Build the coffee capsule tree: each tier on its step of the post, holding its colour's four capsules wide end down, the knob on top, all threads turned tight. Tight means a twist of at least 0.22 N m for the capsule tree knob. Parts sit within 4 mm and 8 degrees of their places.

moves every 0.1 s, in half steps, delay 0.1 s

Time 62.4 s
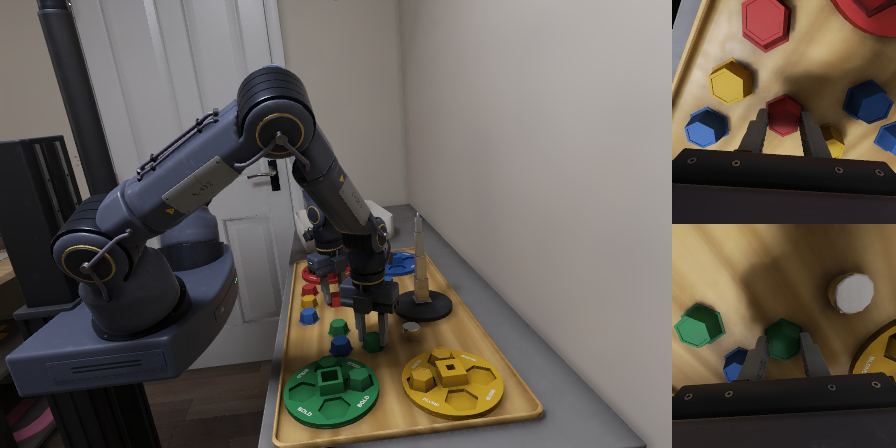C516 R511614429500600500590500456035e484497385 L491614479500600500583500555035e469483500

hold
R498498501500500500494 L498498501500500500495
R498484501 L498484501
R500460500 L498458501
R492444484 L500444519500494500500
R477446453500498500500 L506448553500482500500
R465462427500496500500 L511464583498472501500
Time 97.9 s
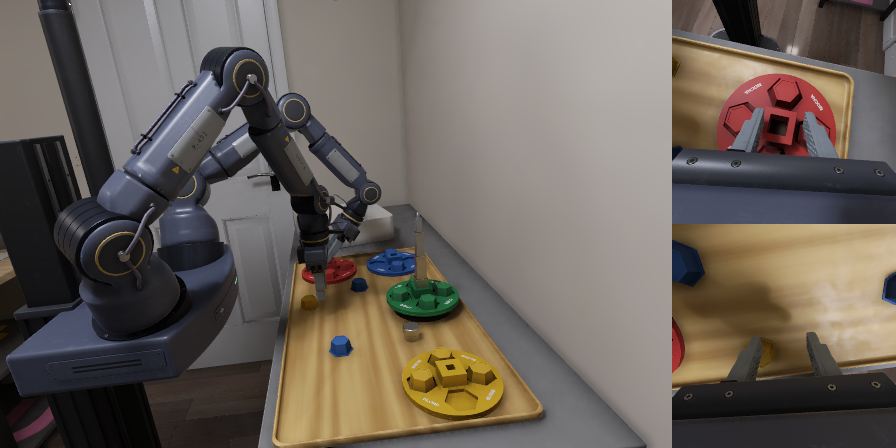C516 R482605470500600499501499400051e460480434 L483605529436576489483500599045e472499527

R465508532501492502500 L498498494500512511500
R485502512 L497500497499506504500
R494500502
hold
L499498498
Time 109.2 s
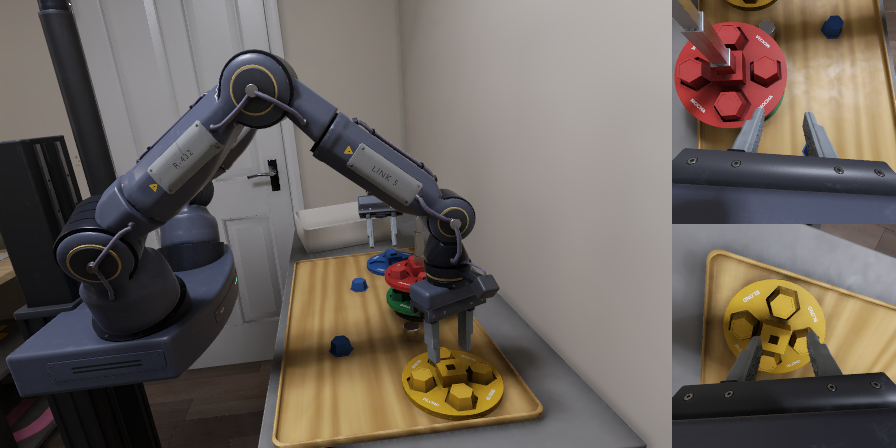C516 R540596392500600499409500459051e479489391 L522584481495585448401500510044e467483512

R486458531500518500500 L440538417526518495500
R486458531500518500500 L452536415526516495500
R486458533500518500500 L455536412526516495500
R488456532500518500500 L454536408525516493500
R487464528500514500500 L455536412525516493500
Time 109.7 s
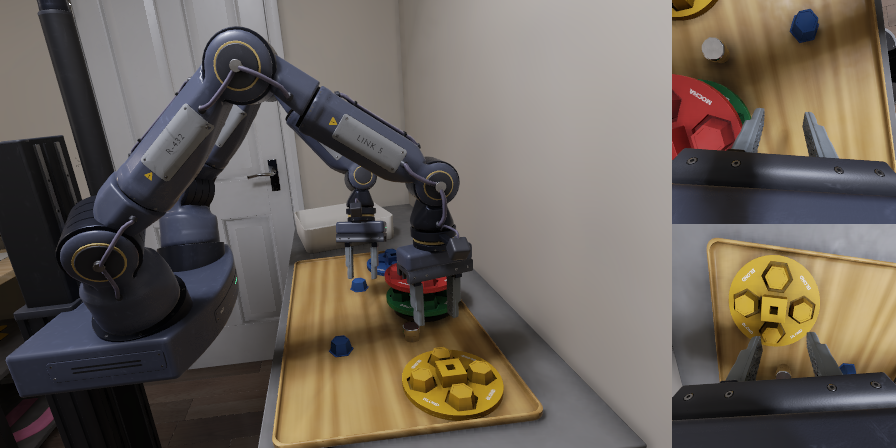C516 R536584401500600499403500477051e472480397 L507595457493596473404500527044e463478486

R489470523502512499500 L457536409525518493500
R492480513500508500500 L459534411524518491500
L459534411524516489500
R499498503500500500500 L463530420520514491500
L472522440514512493500
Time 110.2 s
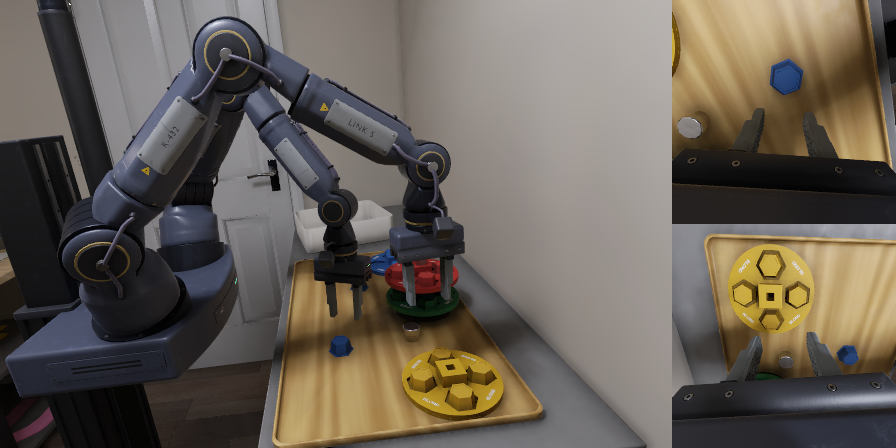C516 R535580404500600499402500482051e470477399 L497604435497600494409500541044e457482460

R499498503 L483512464509508495500
L490506484
hold
L499498503
hold
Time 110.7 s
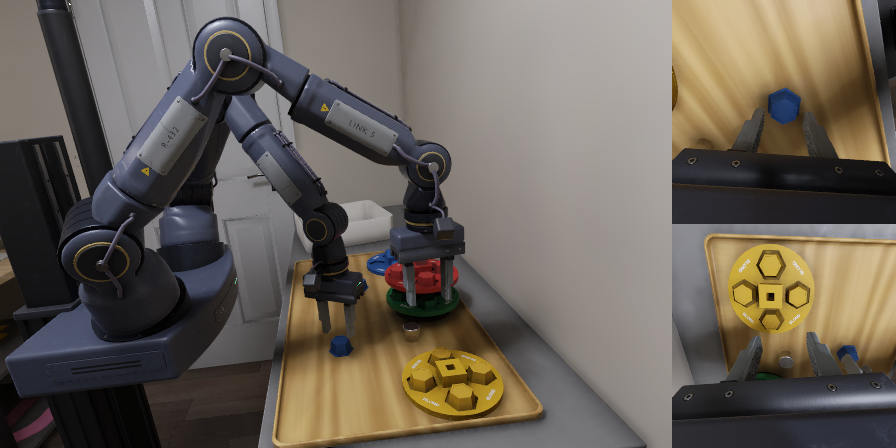C516 R535580404500600499402500482051e470477399 L494607428500600500411500545044e451485448

hold
L498516501500500500507
L499532503
L497536503
L499526503
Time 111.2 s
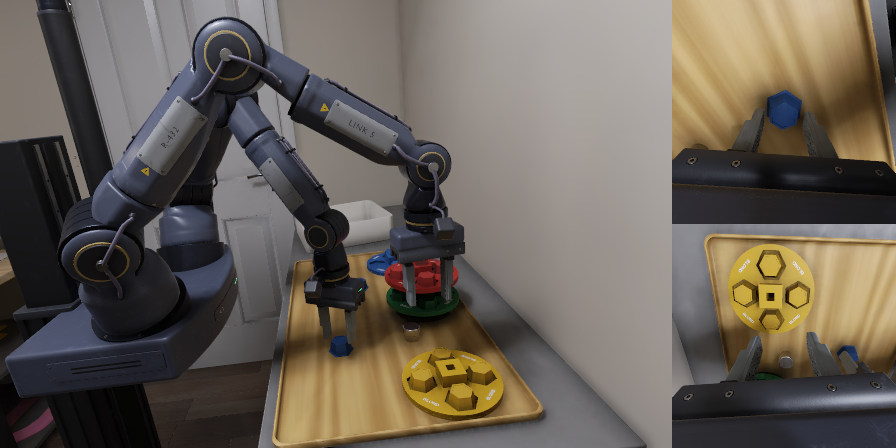C516 R535580404500600499402500482051e470477399 L494611428500600500411500545045e452488447

L498514501
L498504501
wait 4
L498498501500500500480
hold
hold
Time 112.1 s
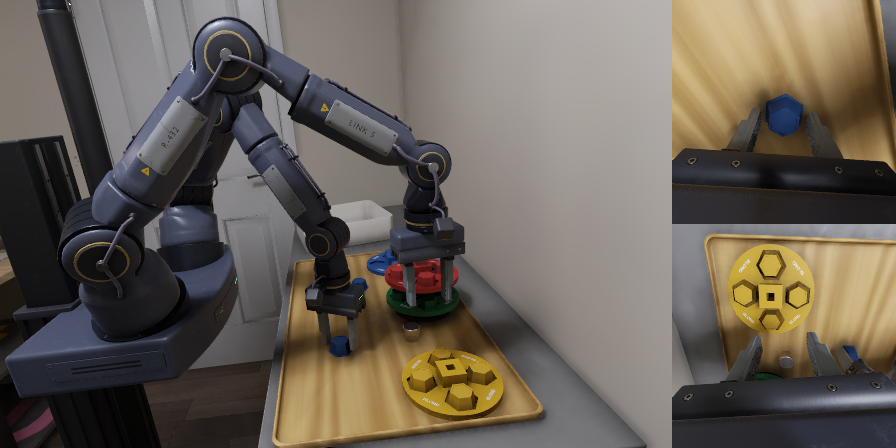C516 R535580404500600499402500482051e470477399 L494614428500600500411500545051e454490447

hold
hold
hold
L499484503
L499458503500500500495
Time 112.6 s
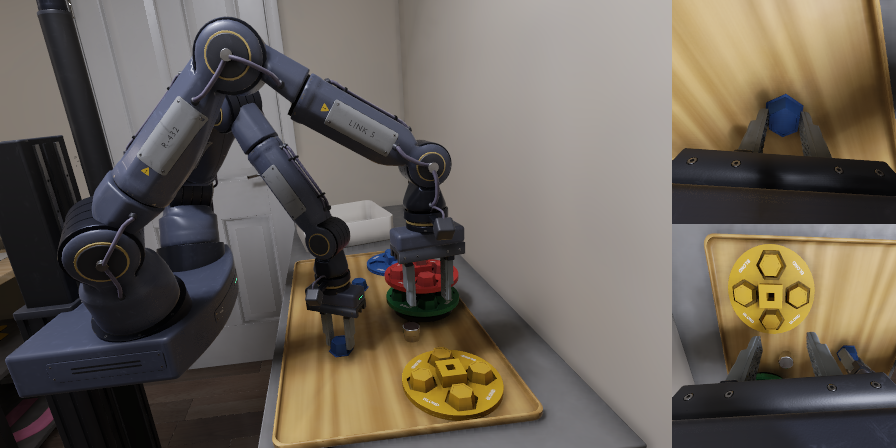C516 R535580404500600499402500482051e470477399 L494613428500600500411500545035e454490447

L503444520500504500500
L513446553500508500500
L521462582500512500500
L526482595500514500500
L527494603500514500500
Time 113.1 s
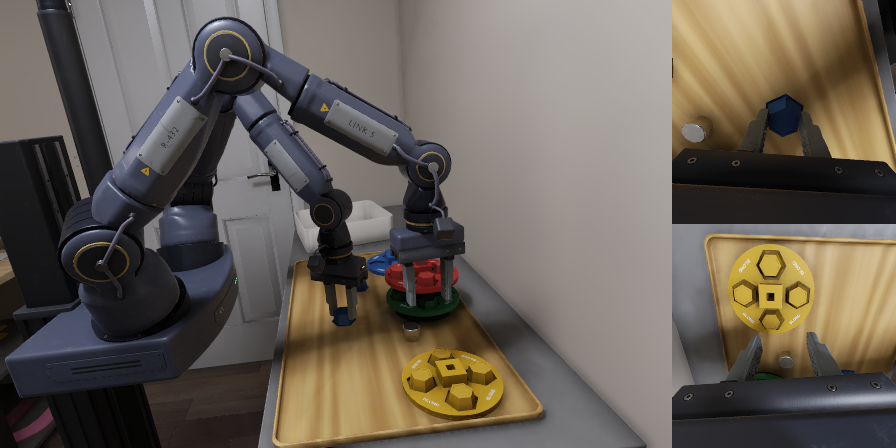C516 R535580404500600499402500482051e470477399 L497602440500600500414500551035e453481456

L527498603500514500500
L526498601500516500500
L527498603502516499500
L527498603502514499500
L527496603500514500500
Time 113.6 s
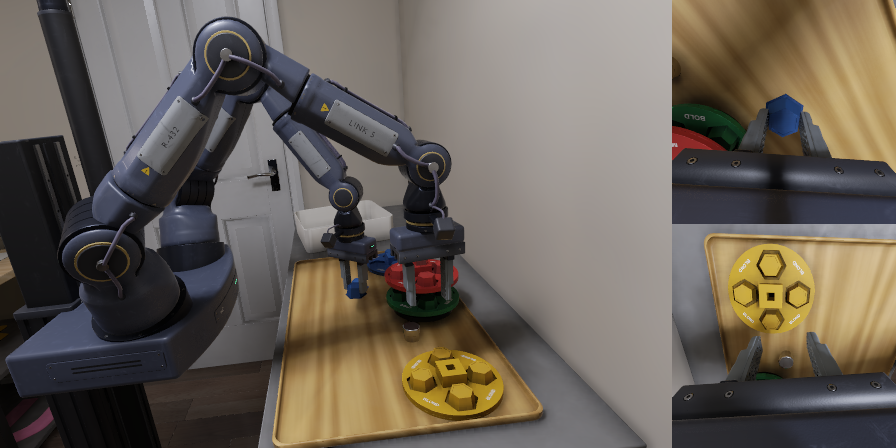C516 R535580404500600499402500482051e470477399 L506602471500600500423500563035e462478478

L527498603500514500500
L526498601500514500500
L528498601500514500500
L528500602499514498500
L527502603501516497500
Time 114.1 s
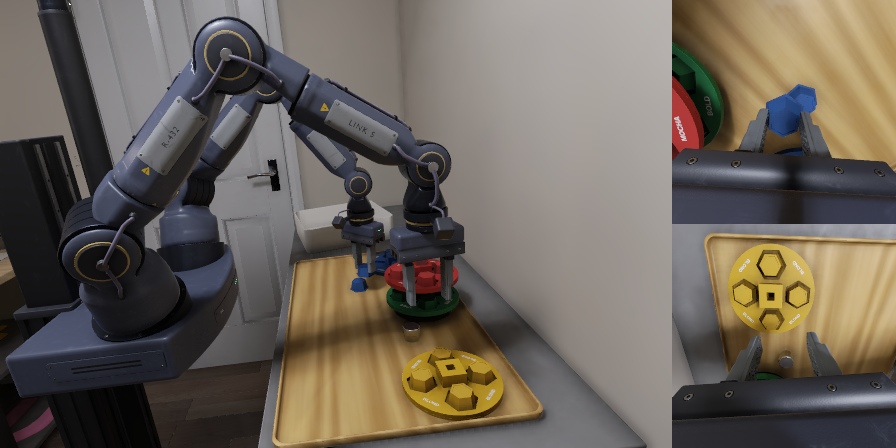C516 R535580404500600499402500482051e470477399 L513602498500600499432500573035e466480498

L525502599502516499500
L528504601500514500500
L528506601500514500500
L522506592502512499500
L517504570502510499500
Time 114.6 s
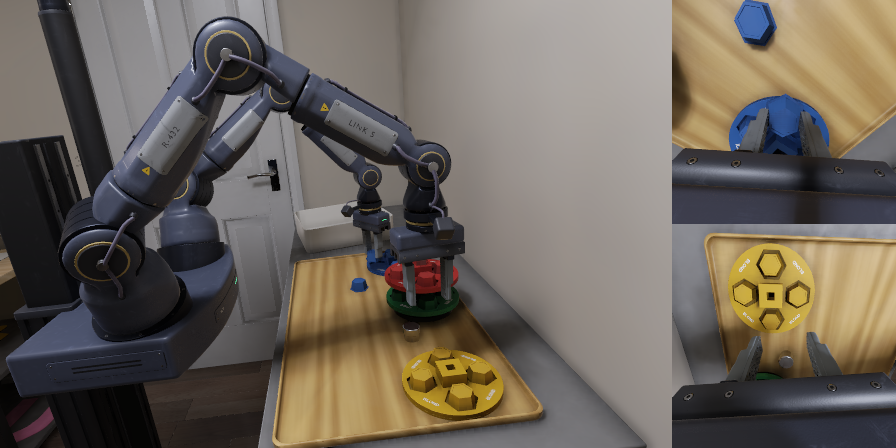C516 R535580404500600499402500482051e470477399 L520603523500600500442500581035e469485512

L510502541500506500500
L504500518
L499498503
hold
hold
hold
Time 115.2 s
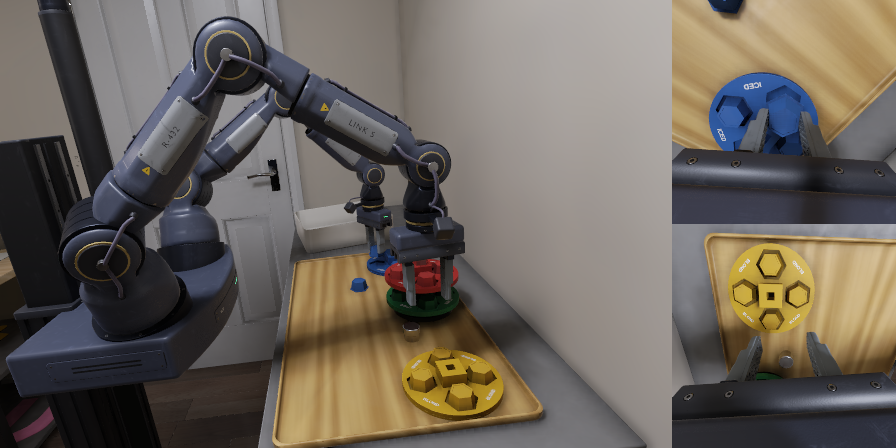C516 R535580404500600499402500482051e470477399 L522604531500600500444500583035e469489518

hold
L499500498
hold
L499498498
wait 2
L497520499499502498500
L497540499
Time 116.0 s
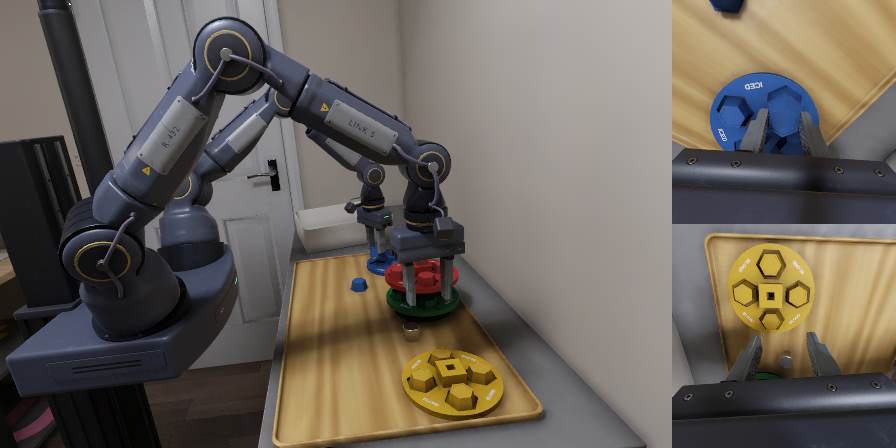C516 R535580404500600499402500482051e470477399 L523604530500600500445500583035e469489518

L497544499
L499532498
L497518499
hold
hold
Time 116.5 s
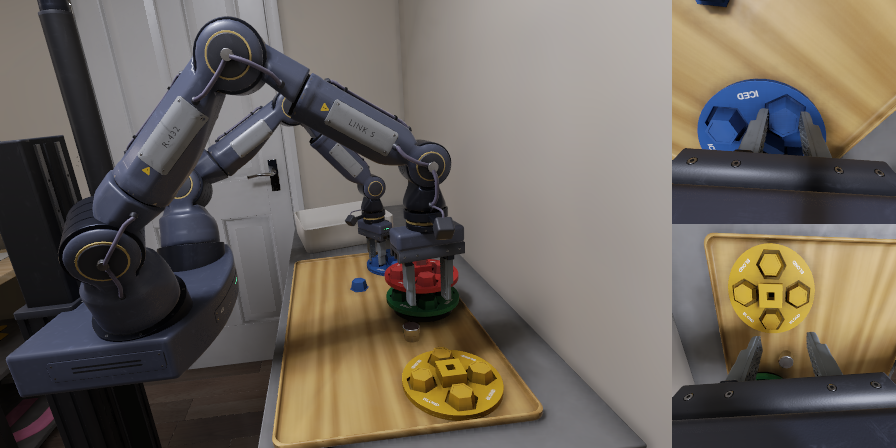C516 R535580404500600499402500482051e470477399 L523613530500600500445501584035e473494519

L497500499500500500516
hold
hold
hold
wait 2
L497484497500502500500
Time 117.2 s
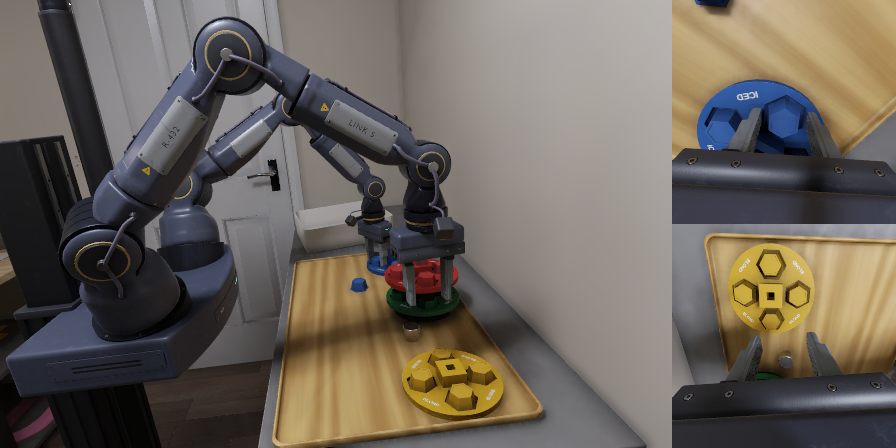C516 R535580404500600499402500482051e470477399 L522613530500600500445501584051e473494519

L494460489500504500500
L485454469500512500500
L471464443502526499500
L461482422502536499500
L459492417500538500500
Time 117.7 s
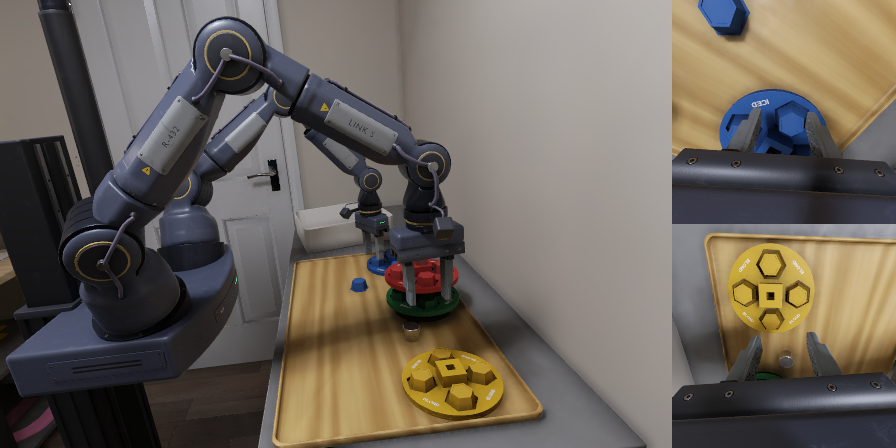C516 R535580404500600499402500482051e470477399 L518605521500600500457500590051e468485514

L459498417500538500500
L459504417500536500500
L462506424500532500500
L469508439498526501500
L481506464500518500500
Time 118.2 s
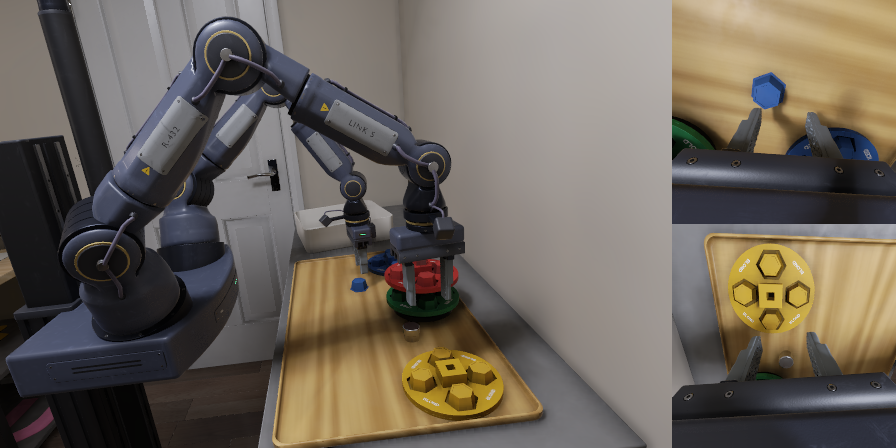C516 R535580404500600499402500482051e470477399 L508606500501600500489500599051e466481505

hold
L497500497
hold
hold
L498516501
L498532501499500503500
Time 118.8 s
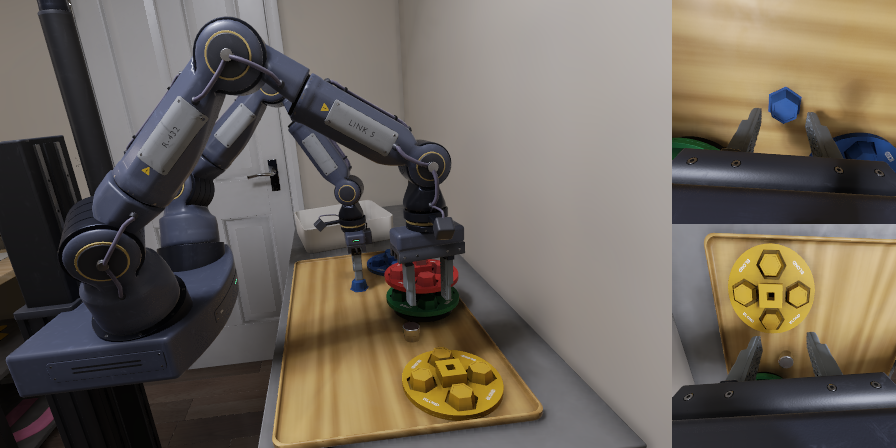C516 R535580404500600499402500482051e470477399 L507607497501600500494500600051e467482504

L498536501
L500526500
L497514499
hold
hold
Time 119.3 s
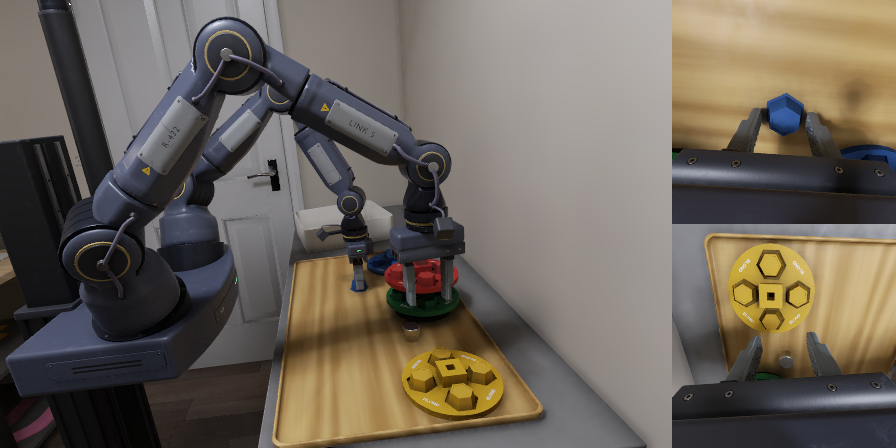C516 R535580404500600499402500482051e470477399 L507614497499600500494500600051e471486504

hold
L498498501500498500480
hold
hold
hold
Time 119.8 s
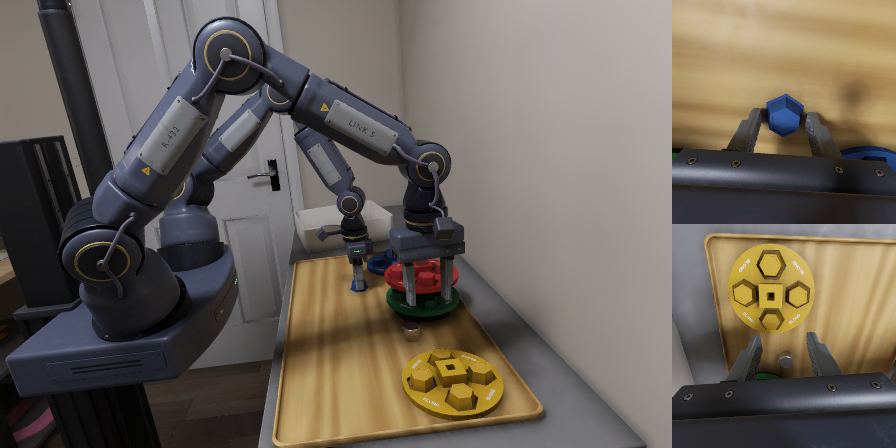C516 R535580404500600499402500482051e470477399 L507614497499600500493500600050e471486504

hold
hold
R498500501 L500496500
R495510510500504500500 L500474500499502498495
R495520523500510500500 L501452502
R493530534500514500500 L519444519500508500500
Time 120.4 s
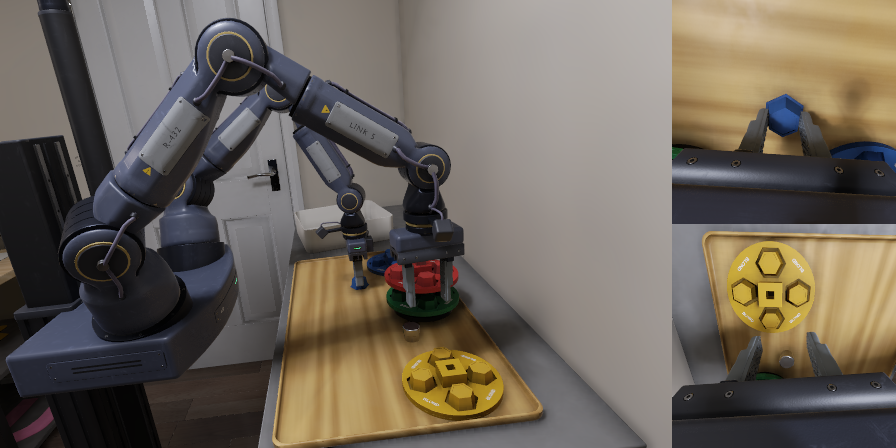C516 R535582406500600499401500486051e471478401 L507609497500600499494501600035e468483504

R492536541500516500500 L541450538501518502500
R492542548500518500500 L559468553500524500500
R493540545500518500500 L568488558500524500500
R492540543502518499500e514522527 L571496562502526499500
R492540543501518497500e514524527 L574498563501526497500
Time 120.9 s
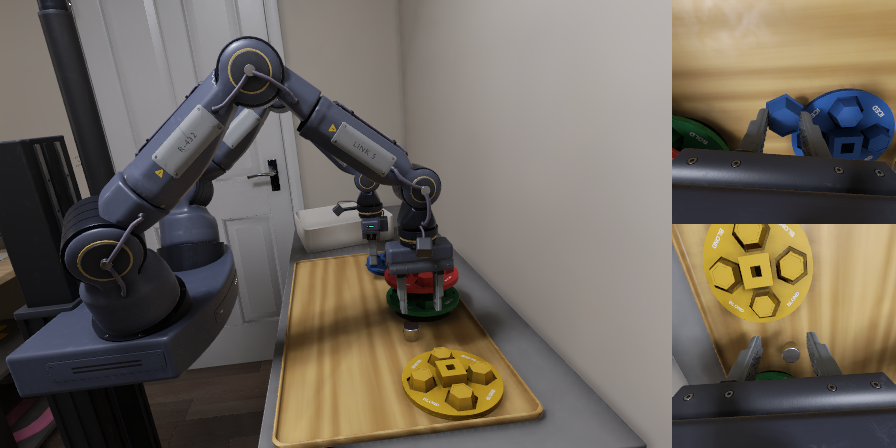C516 R533592417499600499400499500051e473482408 L521602509499600499512501599035e468484512

R492540543500518500500 L570500560499526498500
R491540546500518500500 L571500562500526500500
R493540545500518500500 L571502562502526499500
R492538541502516499500 L568506558501526497500
R493530532502514499500 L556508548499520498500
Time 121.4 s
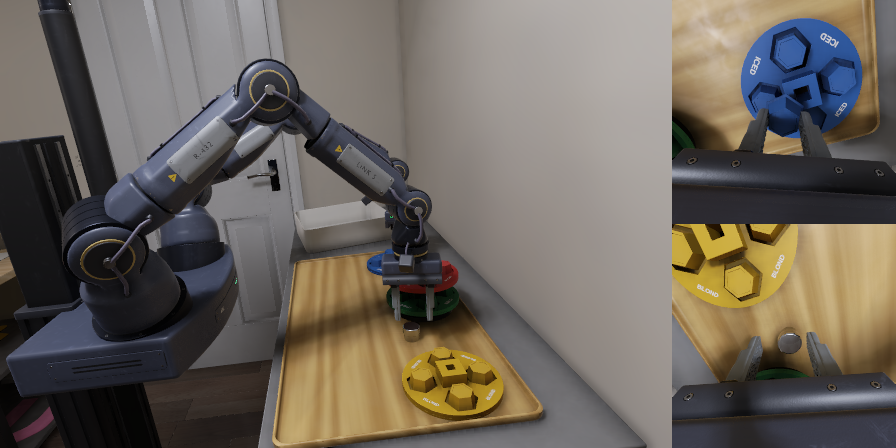C516 R532603429499600500401500517051e476489417 L541603526499600500536500593035e474499521

R494522524499510498500 L539506533499514498500
R496510512 L521502516
R497502503500502500500
L497496499502500499500
hold
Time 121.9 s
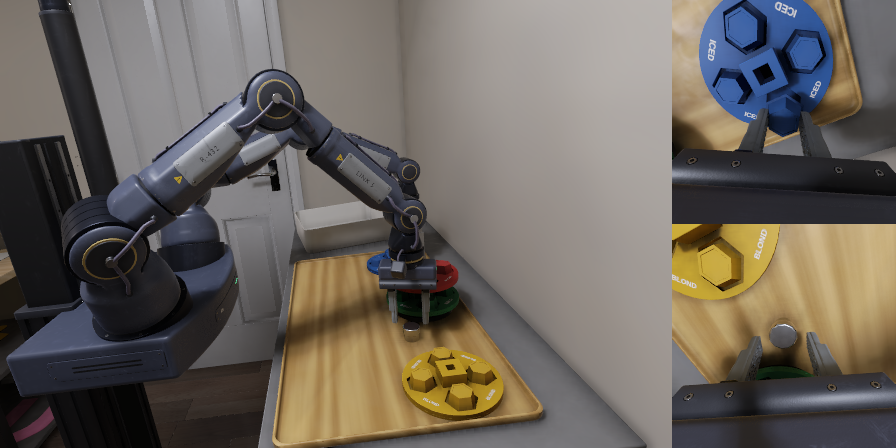C516 R531607434500600500403500523051e477493422 L548604532500600499544500590035e478510524

hold
hold
hold
R499498496
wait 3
R497506499502494499500 L499520498
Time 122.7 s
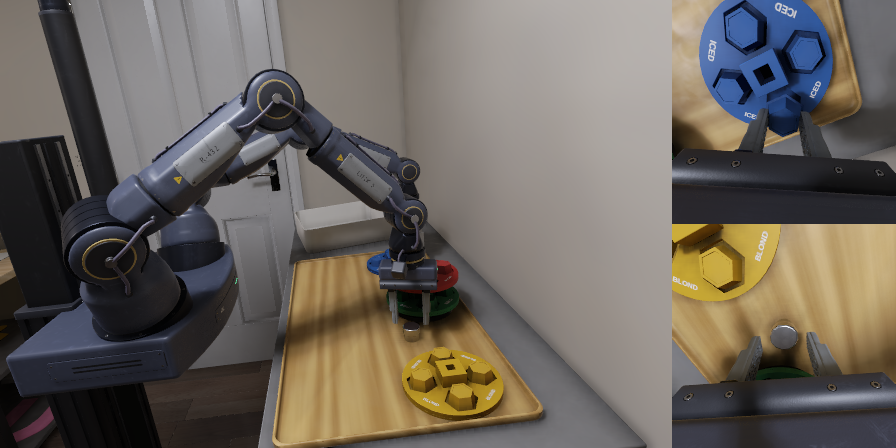C516 R531607433500600500403500523051e477493421 L548604532500600500544500590035e478509524

R497516499502490499500 L499538496498500501500
R499526498 L499536496
R500526500500498500500 L499518498
R497522499 L497514499
R497512499 L496514499
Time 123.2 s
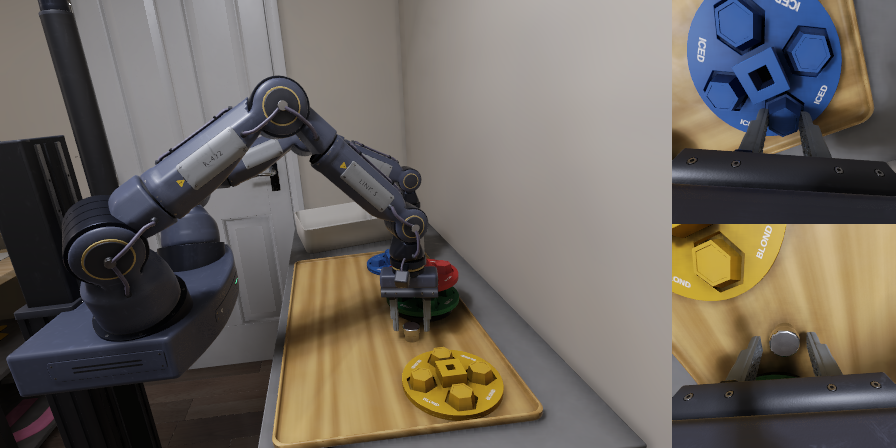C516 R531612433500600500402500519051e479496421 L548611532500600499544501590035e480514524

hold
L497502499
hold
hold
R499500498500500500476 L499498498500500500510
hold
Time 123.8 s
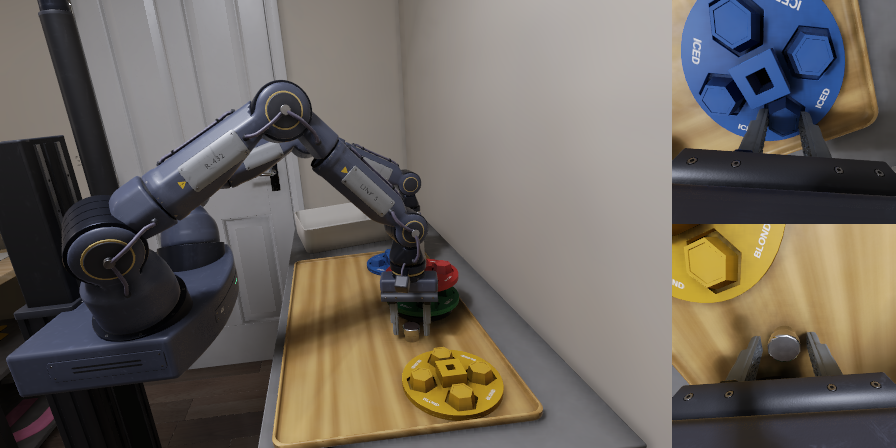C516 R531614433500600500402500519051e480497421 L548613532499600499544501590035e480516524

hold
R497498499
hold
L497498499
R497482499 L497484499
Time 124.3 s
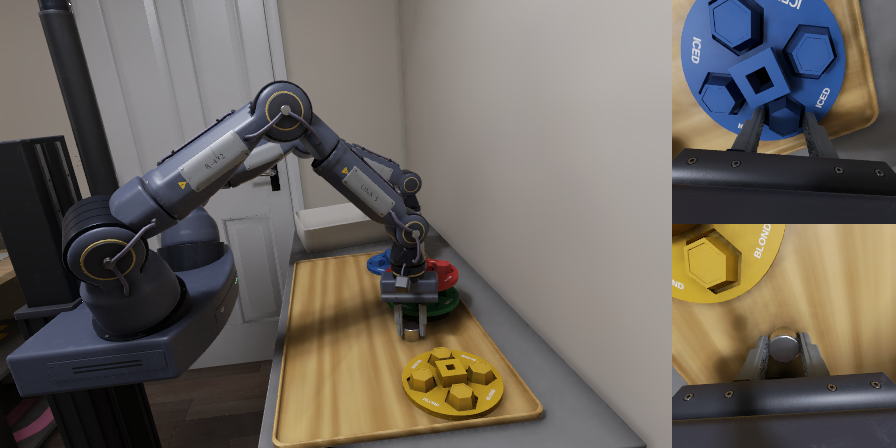C516 R531614433500600500402500519035e480497421 L548613532499600499544501590045e480516524

R497456499 L497462499
R498436490500492500490 L493452498503506503500
R501430474500478500500 L489462498506516511500
R503436456500466500500 L486478497510522516500
R503448444500462500500 L485488499510526516500
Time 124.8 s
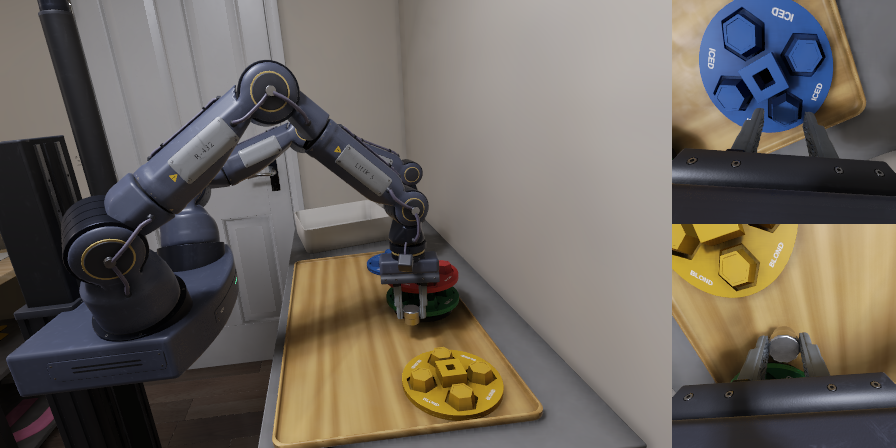C516 R532600429500600500400500505034e475487416 L546605532493600503553501585045e480512522

R504454435500462500500 L483494500512528517500
R504456435500462500500 L483496500514526516500
R504456435500462500500 L483496500514526514500
R504456435500462500500 L483496500514528514500
R503458437500464500500 L483498500516528514500
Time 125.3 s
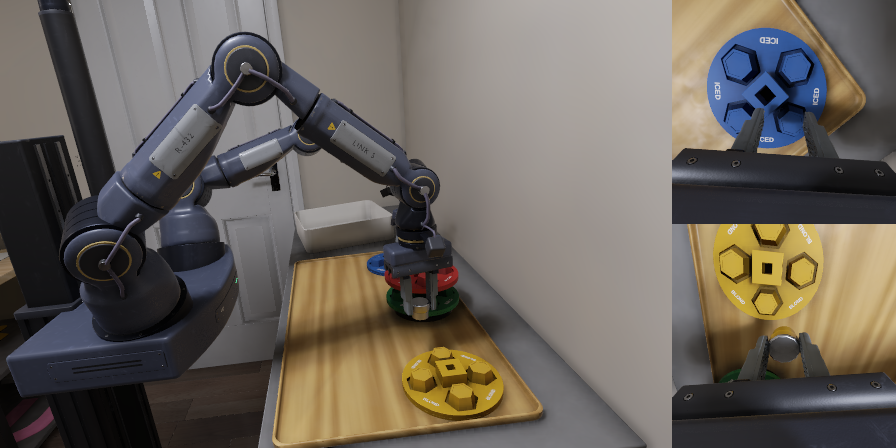C516 R533589413500600500404500473034e473481404 L543604532483597516570501571045e482514517

R505458437500462500500 L485500501516526514500
R504458435500462500500 L485500501515526512500
R505456437500462500500 L486500503517528511500
R503458437500462500500 L485498501519528510500
R503456437500462500500 L485500501519528510500
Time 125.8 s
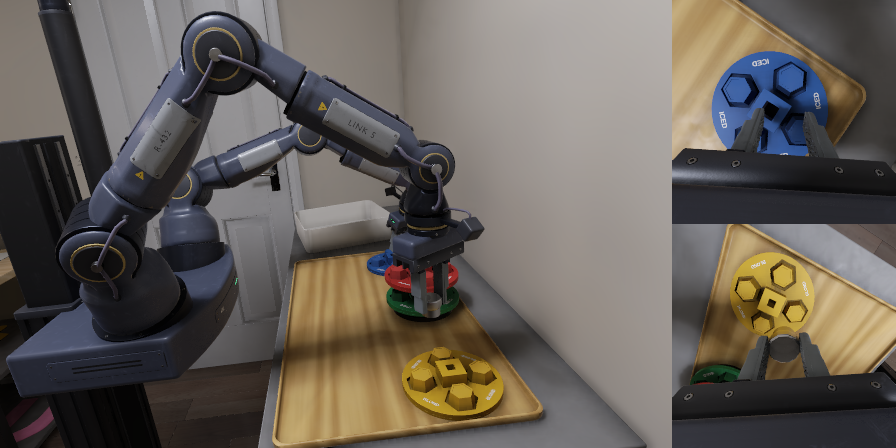C516 R535578396500600500419500441034e469477391 L540604533478591536586501551045e483513510

R504456435500462500500 L488500502518526508500
R503456437500462500500 L488500502519526506500
R503458437500462500500 L488500502519528506500
R503458437500462500500 L490498502519528506500
R505458437500462500500 L490498502519526506500
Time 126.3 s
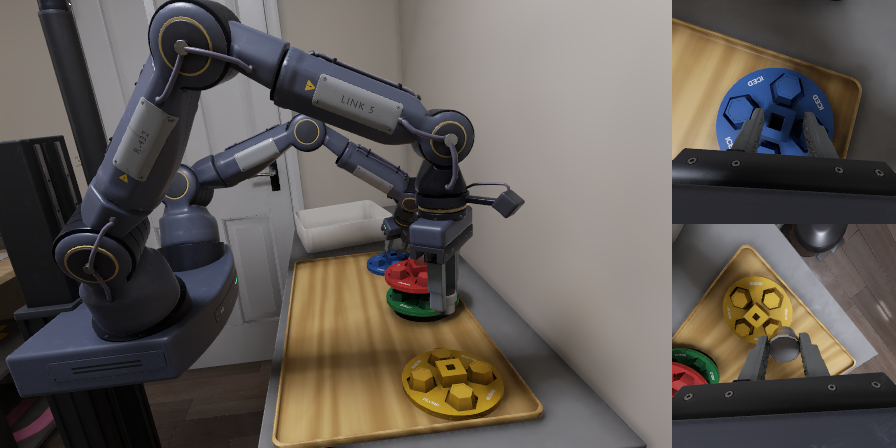C516 R536566377500600501448500415034e465475378 L537605533485580558597500525045e483510501

R505458438497462499500 L490498502520526503500
R504462446497468499500 L492500501518524502500
R501468457500474500500 L494498500513518502500
R499480475500484500500 L496498501509512501500
R498490490500492500500 L496500501
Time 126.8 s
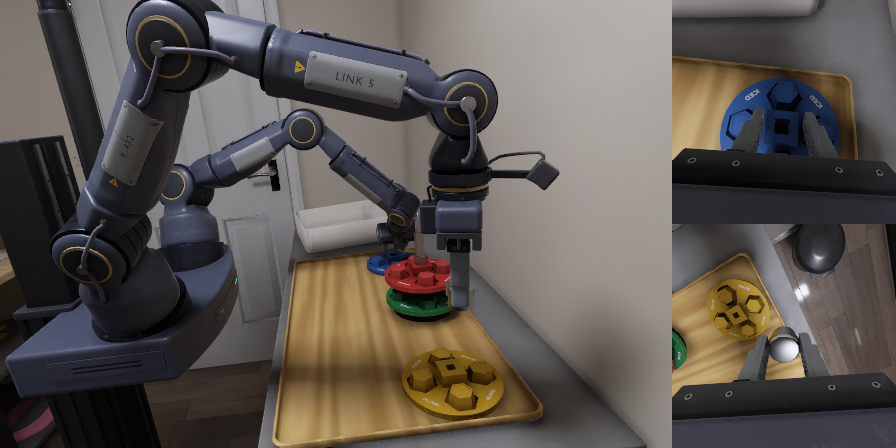C516 R538557364500600500472500404034e463475372 L535605533495571570600501506045e482507493

hold
hold
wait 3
R497498503 L497498503
hold
R497498503
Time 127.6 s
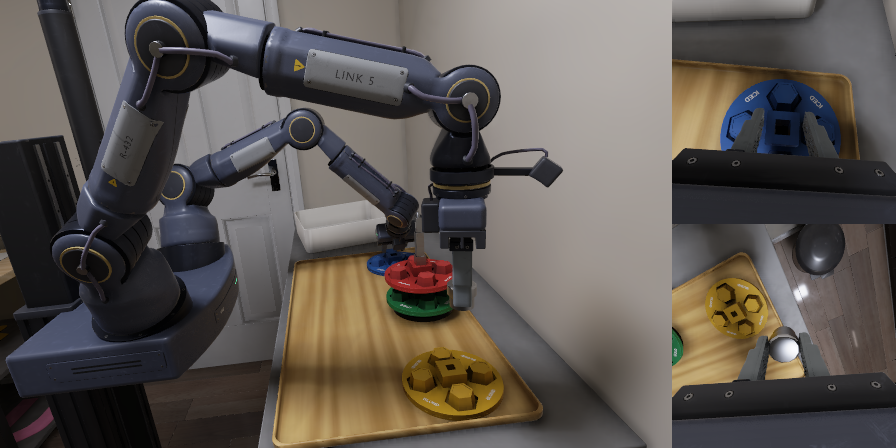C516 R538557364500600500473500404034e463475372 L535605533495571571600501506045e482507493

L498500501
hold
L498502501
L498512501
L499524503
L497528503
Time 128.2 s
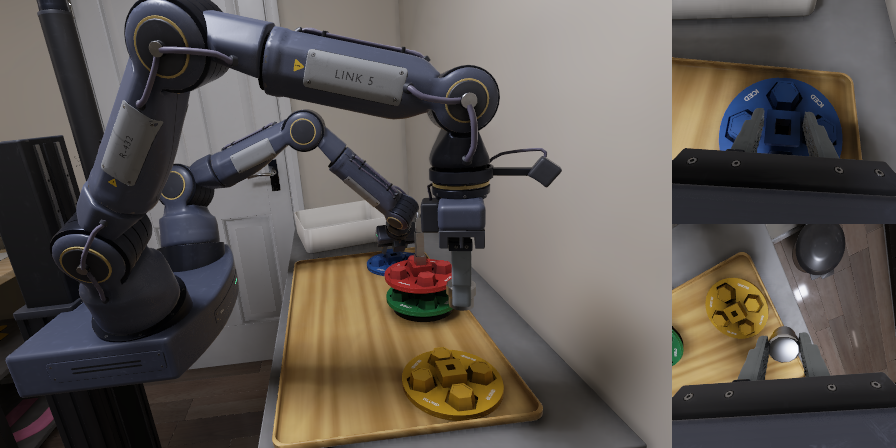C516 R538557364500600500473500404034e463475372 L535608533495571571600501506045e483510493

L498522501
L498512501
hold
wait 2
L498498501499500498490
hold
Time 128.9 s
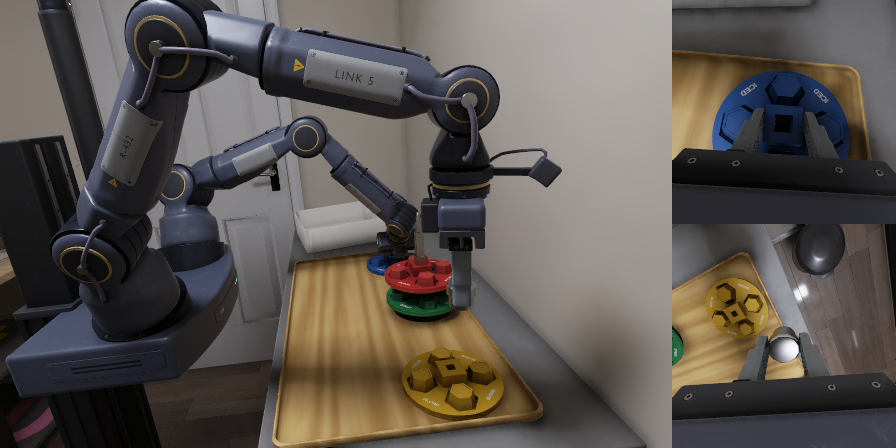C516 R538557364500600500473500404034e463475372 L535611534495571570600500506045e484512493

hold
hold
hold
hold
L498484501
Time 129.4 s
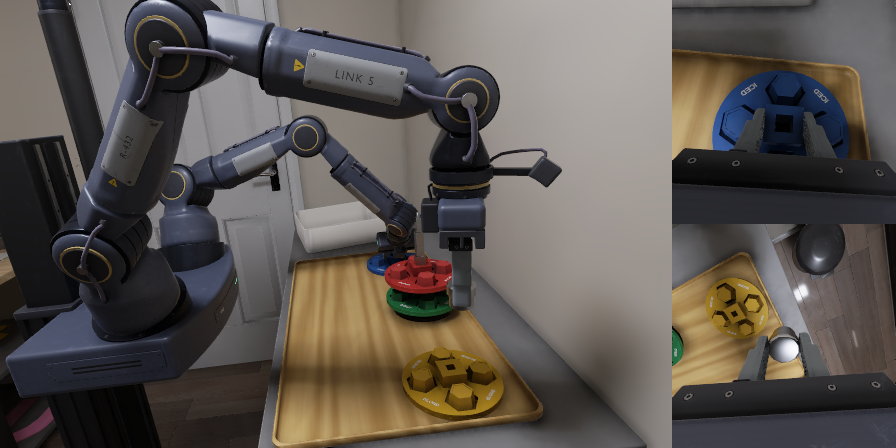C516 R538557364500600500473500404034e463475372 L535611534496571570600500506042e484512493

L498458501500500500490
L500434494500508500500
L502424482500520500500
L507422472502532499500
L509428465502536499500
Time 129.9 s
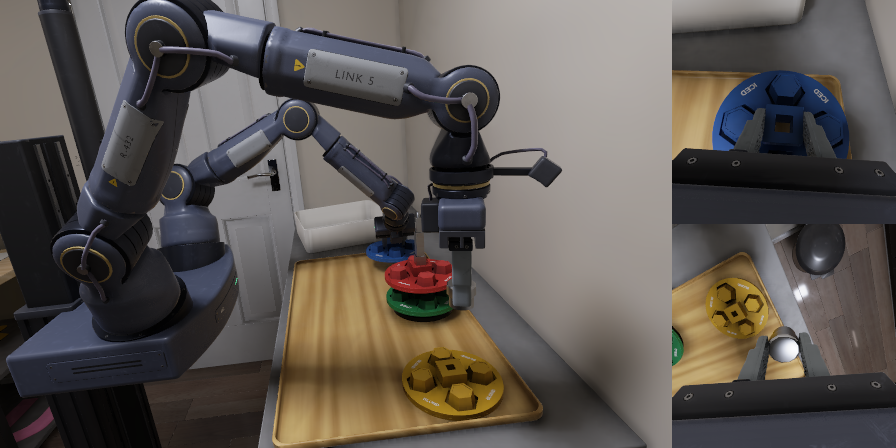C516 R538557364500600500473500404034e463475372 L536595530506571570600500492041e478497492

L508432459500536500500
L510432456500536500500
L508434457500536500500
L507434455500536500500
L507436455500536500500
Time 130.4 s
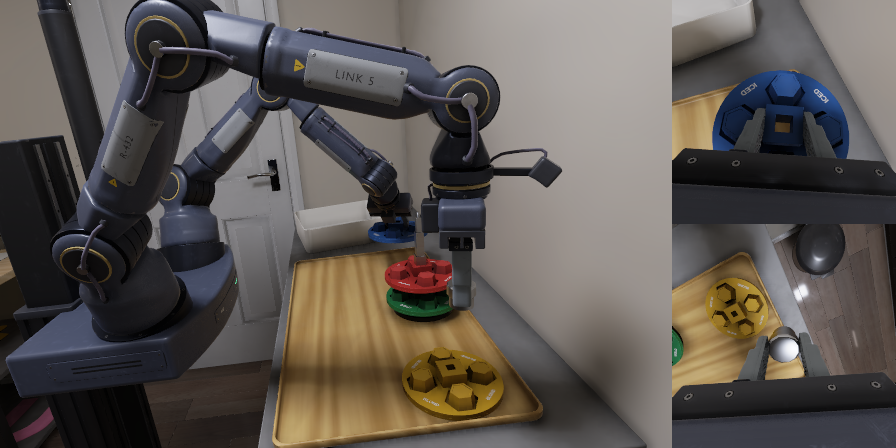C516 R538557364500600500473500404034e463475372 L539578518529571564591500459041e467481490

L509434454500536500500
L509434454500536500500
L509434454500536500500
L507434455500536500500
L506434453500536500500
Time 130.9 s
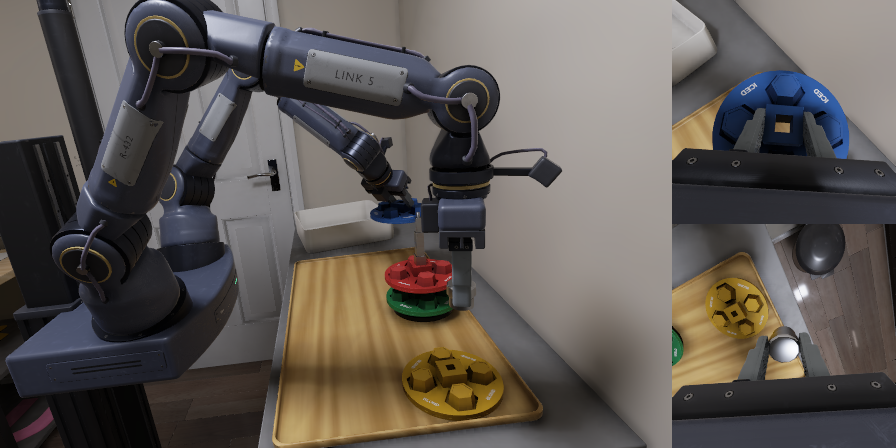C516 R538557364500600500473500404034e463475372 L542561506549571551572500431041e455469494

L506438451500536500500
L506440445499536498500
L504450439499536498500
L504460428500538500500
L504474422500538500500
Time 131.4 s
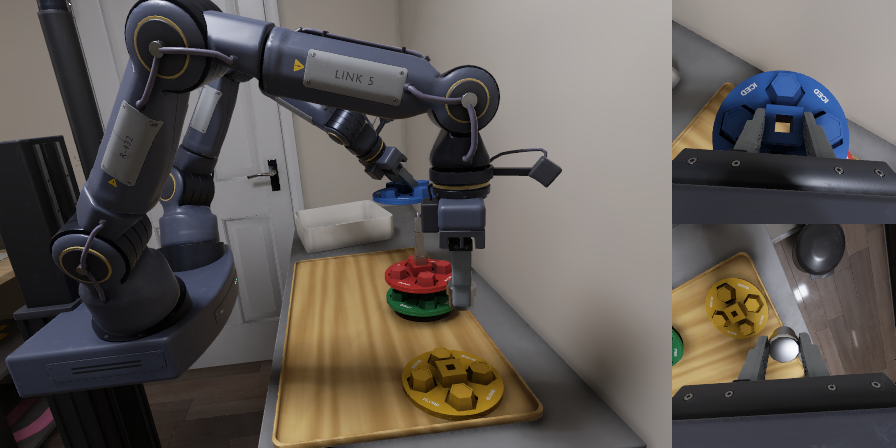C516 R538557364500600500473500404034e463475372 L543548492562571534548500412041e447464498

L503488420500536500500
L498502418500536500500
L497512420499536498500
L498514429499532498500
L497512446500526500500
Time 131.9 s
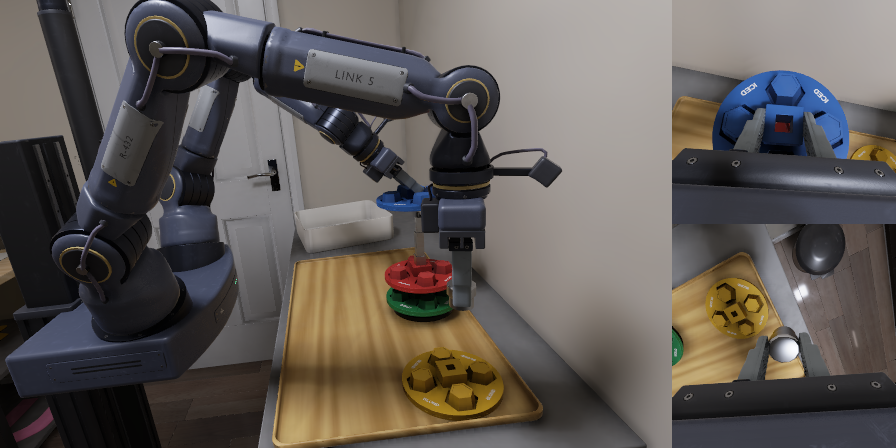C516 R538557364500600500473500404034e463475372 L544548468570571510513500401041e447464497

L497508469500516500500
L496504489
hold
hold
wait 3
L499496503
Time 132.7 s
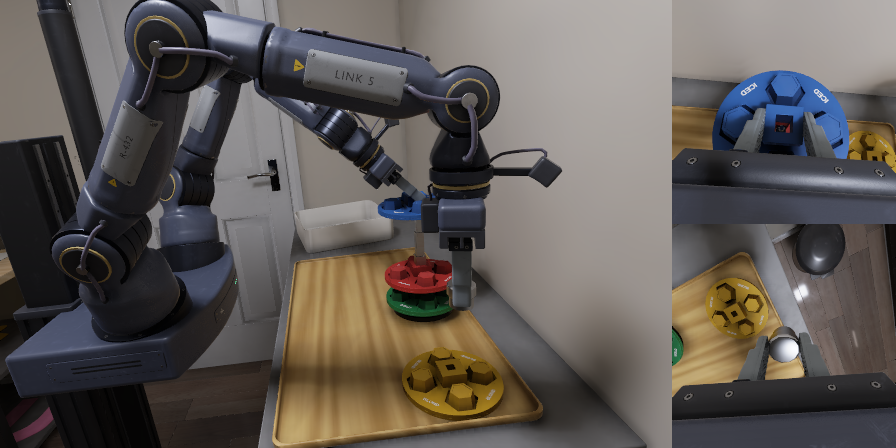C516 R538557364500600500473500404034e463475372 L544549464571571505506500400041e447464497

hold
hold
hold
L499502503498502501500
L503514503
L503546503
